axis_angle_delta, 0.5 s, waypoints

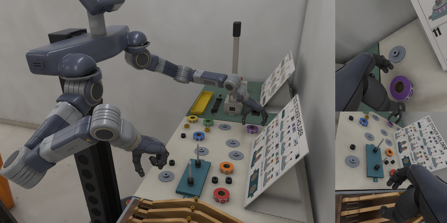R 361 -328 208, 1 1 -100, 54 84 1, 44, tips 15 17 124, 24 76 125, 6 76 125, -10 40 66, -21 39 59. L 630 318 49, 0 0 -100, -98 -21 0, 76, tips 15 -1 124, 24 -92 126, 7 -92 125, -10 -40 66, -21 -40 59. Base. Camera 637 -874 697, -32 83 -45, 94 34 -5

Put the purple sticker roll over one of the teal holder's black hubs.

right position: 0.0 0.0 0.0; gripper: 4.4; thumb: 0.0 -0.1 0.0; index: 0.0 0.0 0.0; middle: 0.0 0.0 0.0; ring: 0.0 0.0 0.0; little: -0.1 0.0 -0.1
left position: -0.2 -0.2 -2.4; gripper: 6.2; thumb: 0.0 -0.9 0.0; index: 0.0 0.8 0.0; middle: 0.0 0.8 0.0; ring: 0.0 0.0 0.0; little: 0.0 0.0 -0.1
base: 0.0 0.0 0.0
